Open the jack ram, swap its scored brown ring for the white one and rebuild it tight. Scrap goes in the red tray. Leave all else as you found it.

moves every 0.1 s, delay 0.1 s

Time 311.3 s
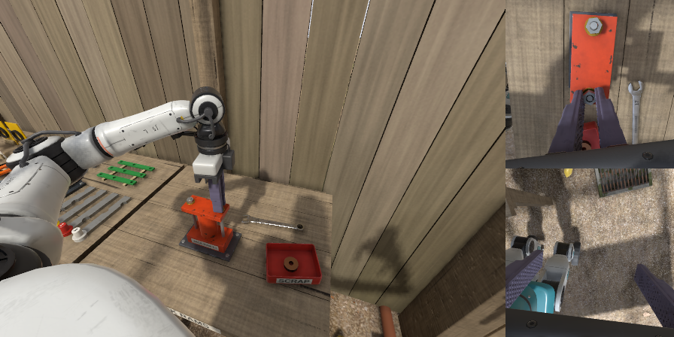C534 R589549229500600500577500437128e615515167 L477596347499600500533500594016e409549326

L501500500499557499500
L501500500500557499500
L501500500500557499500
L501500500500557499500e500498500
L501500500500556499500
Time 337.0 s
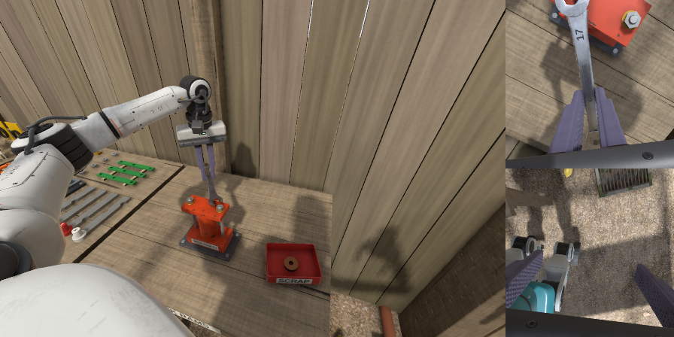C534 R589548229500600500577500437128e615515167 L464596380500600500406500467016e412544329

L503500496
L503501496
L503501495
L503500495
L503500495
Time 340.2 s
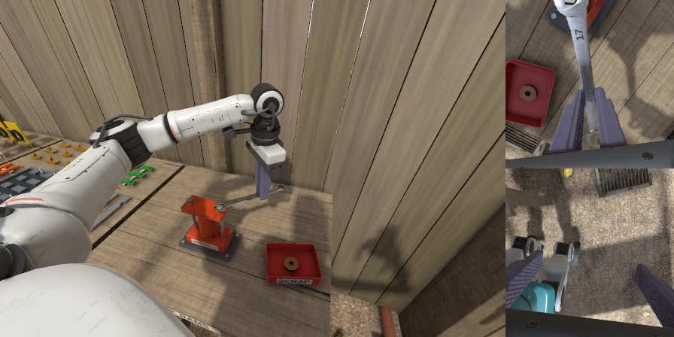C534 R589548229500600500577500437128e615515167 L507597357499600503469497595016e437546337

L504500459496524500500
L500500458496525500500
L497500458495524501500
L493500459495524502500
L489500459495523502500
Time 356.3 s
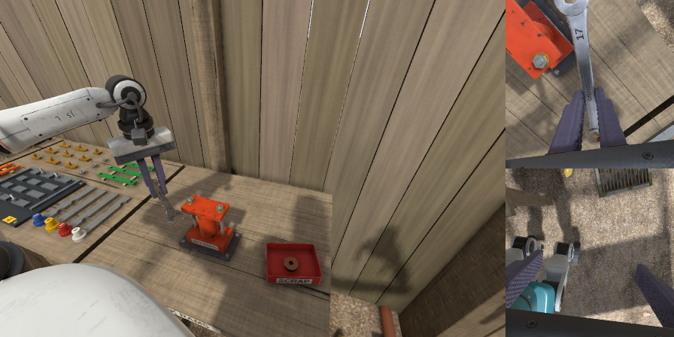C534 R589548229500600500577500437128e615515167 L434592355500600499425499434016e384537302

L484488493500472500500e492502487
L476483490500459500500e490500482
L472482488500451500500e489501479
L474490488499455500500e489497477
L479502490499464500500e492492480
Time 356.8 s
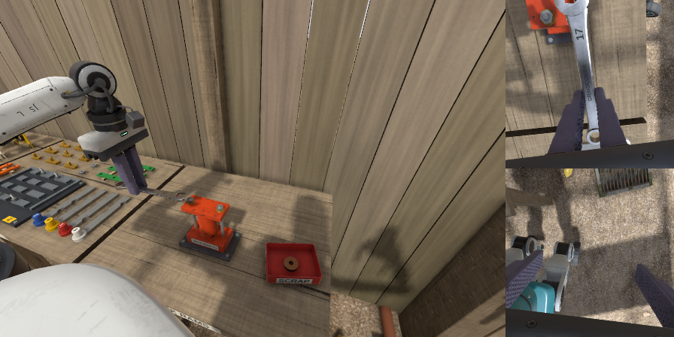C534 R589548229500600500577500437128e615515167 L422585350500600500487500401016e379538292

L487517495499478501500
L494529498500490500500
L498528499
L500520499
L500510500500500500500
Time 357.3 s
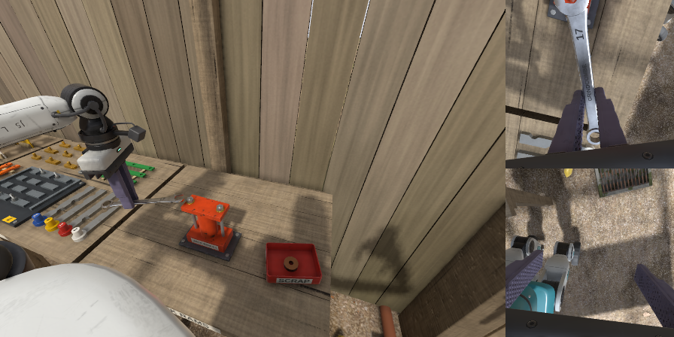C534 R589548229500600500577500437128e615515167 L418598348500600500509500400016e377535286

L500503500
hold
hold
L502500500
L504500501
L505500502500499500500
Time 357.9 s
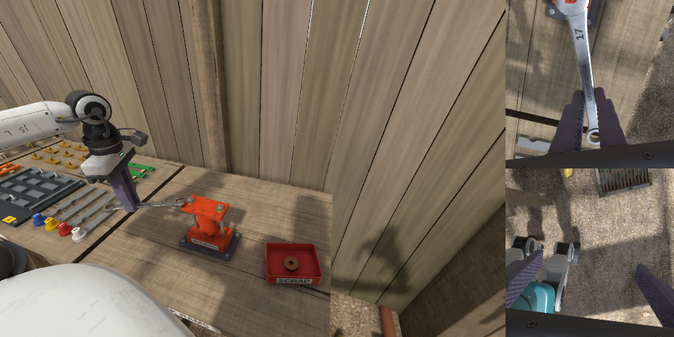C534 R589548229500600500577500437128e615515167 L419598349500600499509499400016e377535287

L506500502
L506500502
L506500502
L505500502
L505500502
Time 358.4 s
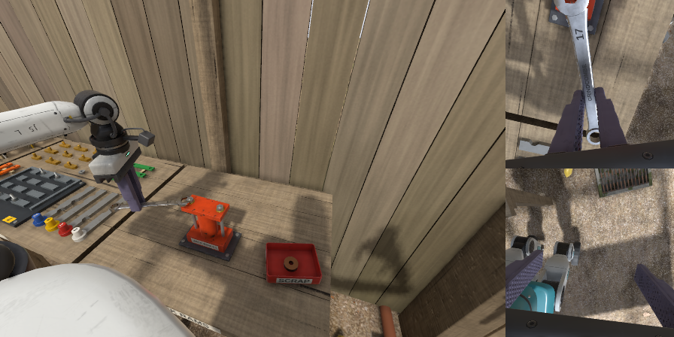C534 R589548229500600500577500437128e615515167 L422598350500600499509499400016e378535289

L505499502
L505499502
L505500502
L504500502
hold
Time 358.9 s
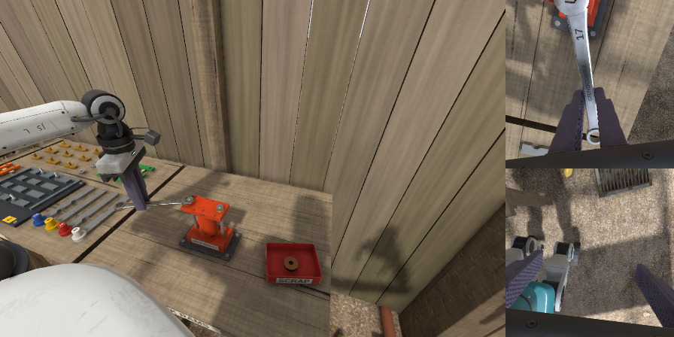C534 R589548229500600500577500437128e615515167 L425598351500600499509499400016e379535292

hold
L501500502501501499500
L500500505501504499500
L501499513500510500500
L501499521500517500500
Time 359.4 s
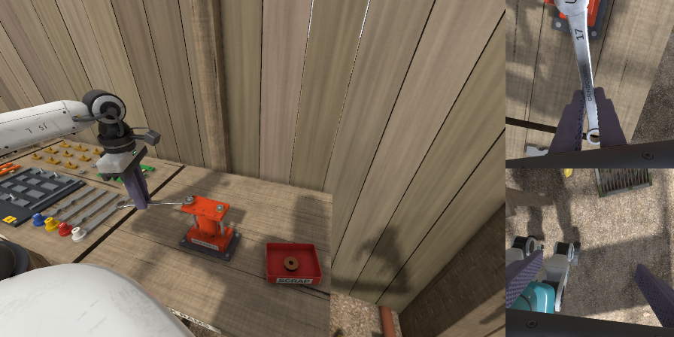C533 R589548229500600500577500437128e615515167 L425598353500600499502499400016e380536294

L503500528501523499500
L506500530502524499500
L509500531502524499500
L512500531502525499500
L516500530503525499500
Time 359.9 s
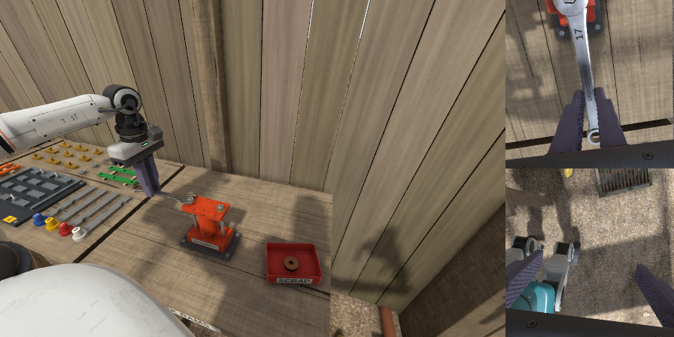C533 R589548229500600500577500437128e615515167 L427598367500600497458497409016e387538306

L518500529503524499500
L522500528503524499500
L524500526503524499500
L527500524503524498500
L530500522503525498500
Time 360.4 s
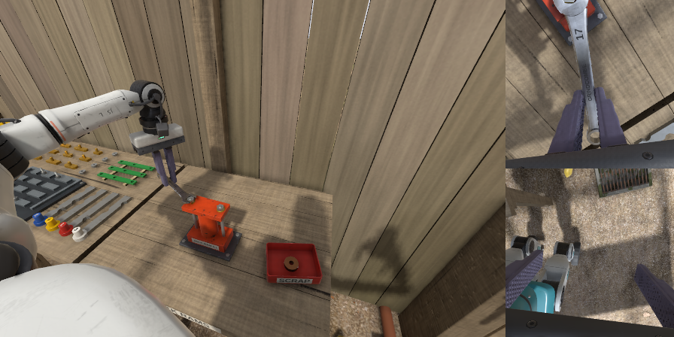C533 R589548229500600500577500437128e615515167 L436599378498600497422497437016e397541318

L533500519503525497500e518502517
L535500516502524497500e518501515
L537500513502525497500e518500515
L539500510502525497500
L541500507502525496500
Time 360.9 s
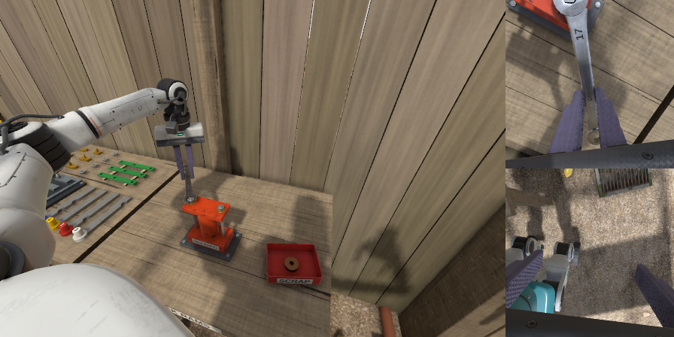C533 R589548229500600500577500437128e615515167 L449599385497600498402496478016e408542326

L542500503502525496500
L543500499501525496500
L544500495500526495500
L544500490500526495500
L544500486500526495500
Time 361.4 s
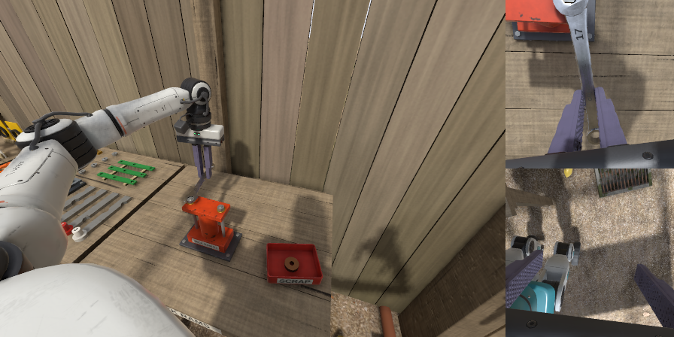C534 R589548229500600500577500437128e616515167 L463599385496600500403496524016e415542330

L543500482499526495500
L541500478498525495500
L538500477497522495500
L534500476497520495500
L530500475497517496500
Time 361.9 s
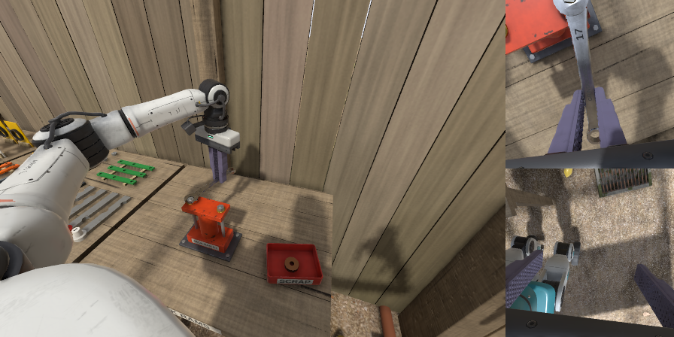C534 R589548229500600500577500437128e616515166 L475599379496600503420495560016e419543331

L527500475496515496500
L525500475496514496500
L524500475495513496500
L521500477495509496500
L518500479495506496500
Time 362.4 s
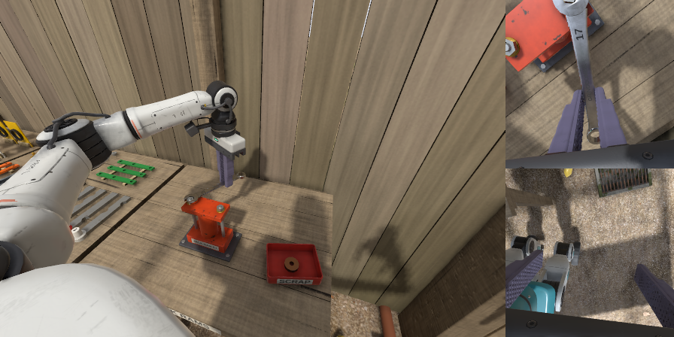C534 R589548229500600500577500437128e616515166 L479599375497600504434495575016e420543332

hold
hold
L516500481495504496500
L517500480495505496500
L517500479495506496500
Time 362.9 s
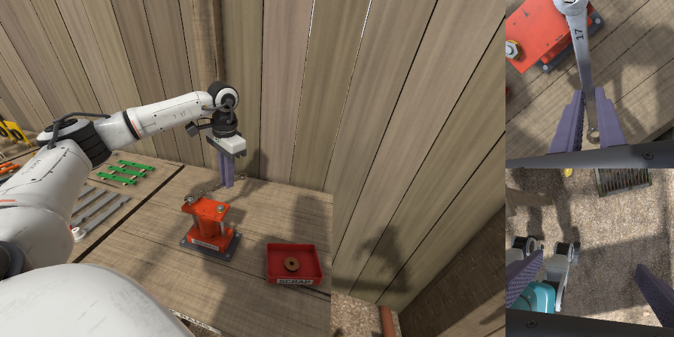C534 R589548229500600500577500437128e616515166 L480599374497600504436495577016e420543332

L517500478495506496500
hold
hold
hold
L512499486495505496500
L508499492
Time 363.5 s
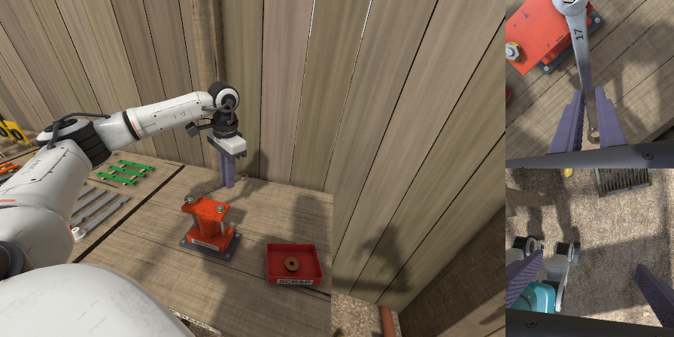C534 R589548229500600500577500437128e616515166 L480599374497600504438495579017e419543331

L503499498495498497500
L499499503496492497500
L500499506498493498500
L503499507
R500500501 L506499510500498500500
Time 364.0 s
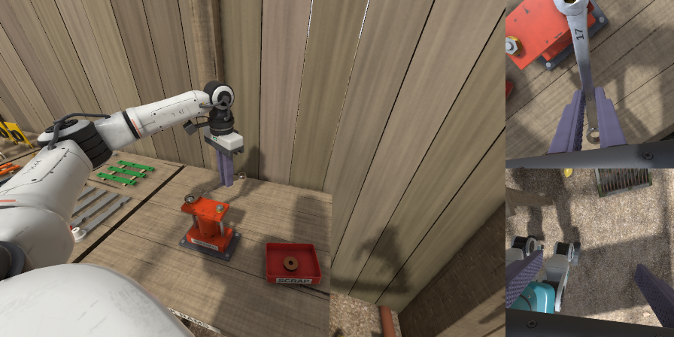C534 R589548229500600500577500437128e615515167 L479599377500600500433501575016e420544333

L508499512
R500500499 L509499510
L506499506
L502500503
R500500500
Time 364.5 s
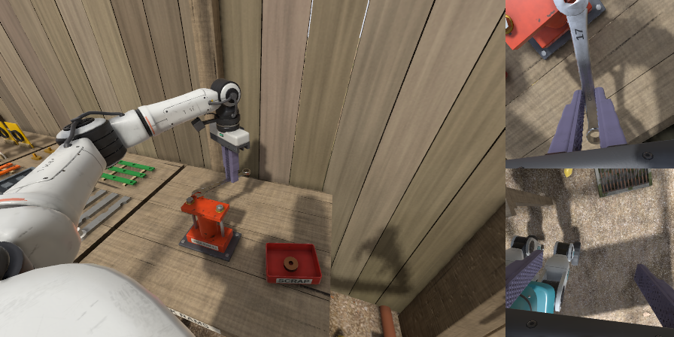C534 R589548229500600500577500437128e615515167 L483599382500600500432500574016e425544335

hold
hold
L500497499500500501500
L500494500e500494500
L500484500
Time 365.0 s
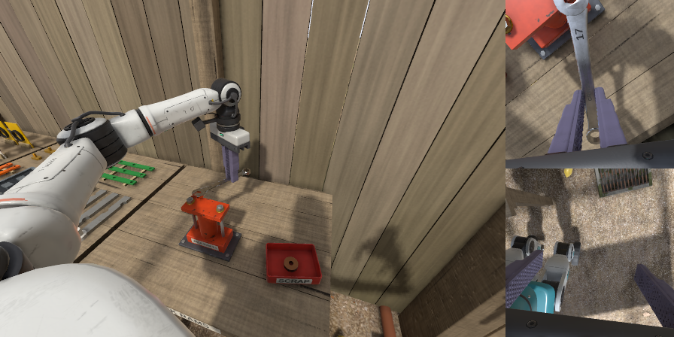C534 R589548229500600500577500437128e615515167 L483598381500600500432500574016e425542335

L502474499500502500500
L509474496500507500500
L519483493500512500500
L531503488500520500500
L541521484500527500500
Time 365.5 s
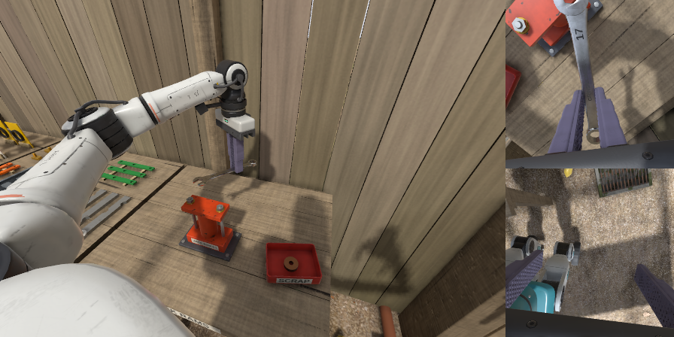C534 R589548229500600500577500437128e615515167 L491589378500600500448500585016e431540337

L542535483500528500500
L539543483500527500500
L537547485500525500500
L535548486499523500500
L533548487500522500500
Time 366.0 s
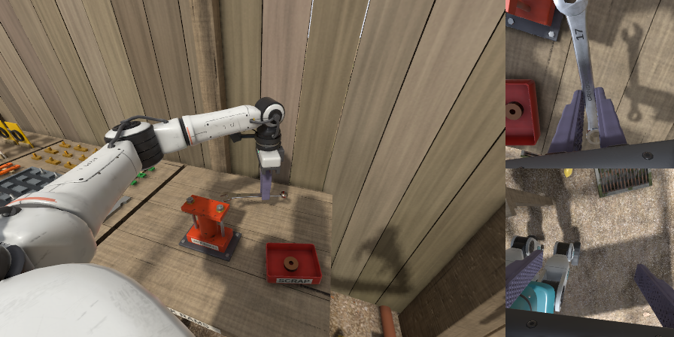C534 R589548229500600500577500437128e615515167 L513613370499600500496500600016e445549339

L530544487500521499500
L522535491500515499500
L513524495500508500500
L506512498501504500500
L501504499
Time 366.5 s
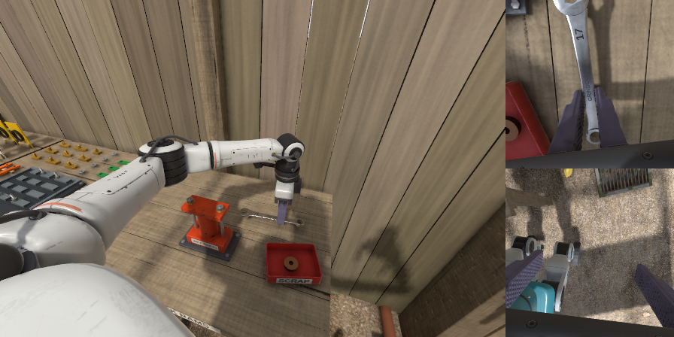C534 R589548229500600500577500437128e615515167 L523630365500600500521500598016e454556337

L499500500
hold
hold
L501501500
L501504501
L500509501
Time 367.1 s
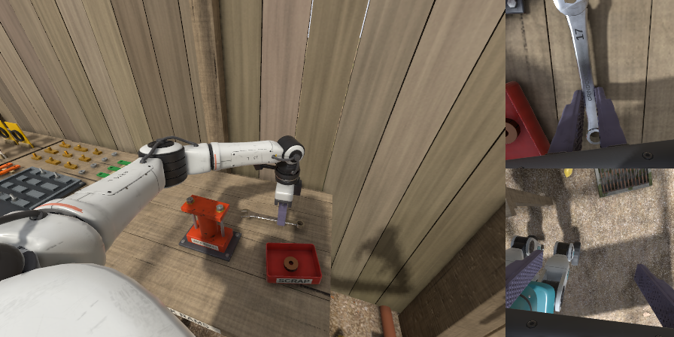C534 R589548229500600500577500437128e615515167 L523631366500600500521500598016e455556337

L500511501
L500508500
L500504500500499500520
hold
hold
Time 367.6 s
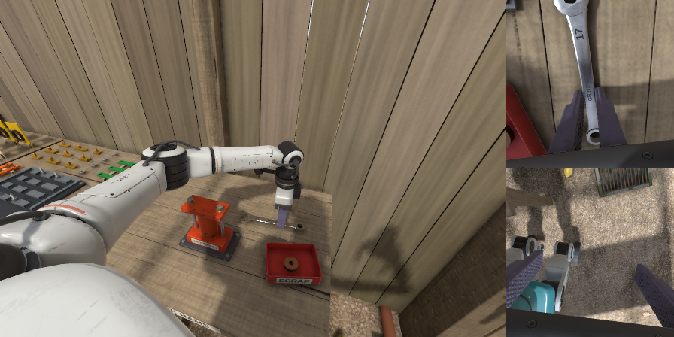C534 R589548229500600500577500437128e615515167 L524635366500600500520500598018e455558337

hold
hold
hold
L500498500
L500495500500500500540
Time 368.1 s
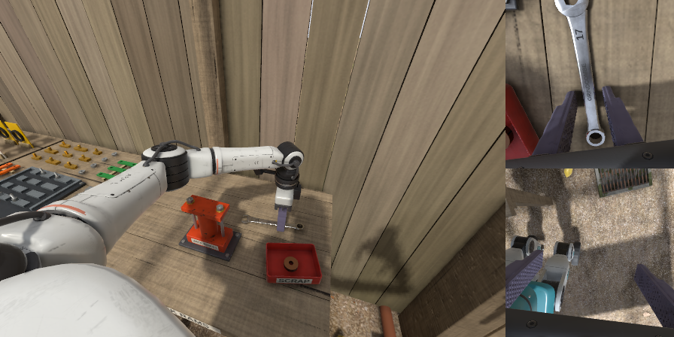C534 R589548229500600500577500437128e615515167 L523635366500600500520500598036e455558337

L500484500500500500540
L499471498500500500540
L496459494500500500540
L493451489499501500522
L489447484
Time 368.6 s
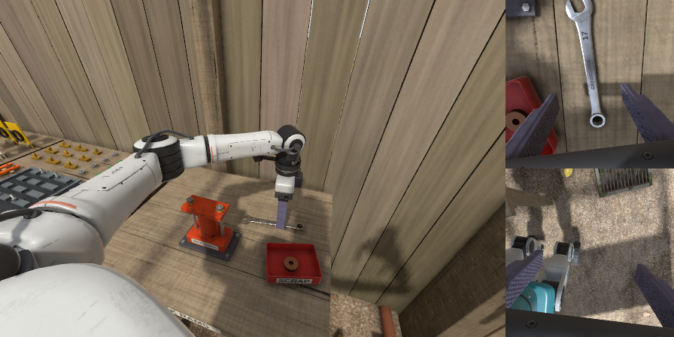C534 R589548229500600500577500437128e615515167 L522617363500600500521500598090e451551338

L486446480
L484445478
L485447478
Re500500499 L487453481e490476499
L489463485e493475499
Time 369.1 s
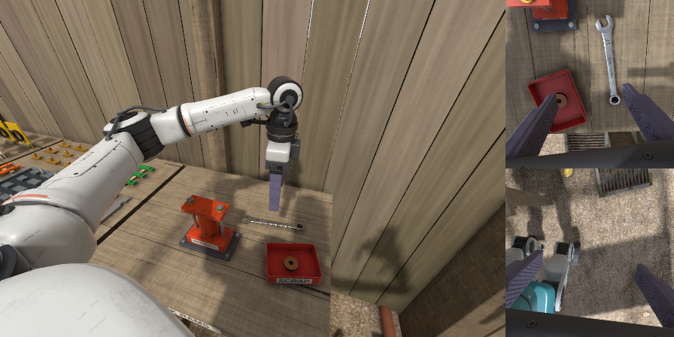C534 R589548229500600500577500437128e615515167 L514588352500600500521499598090e442539339

L493477491e497482499
L497491496
L500498499
hold
R500500500
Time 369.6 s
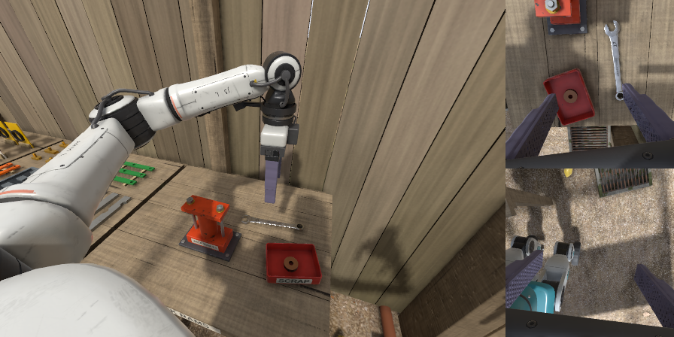C534 R589549229500600500577500437128e615515167 L512582350500600500521500598090e441535338

hold
hold
hold
hold
hold
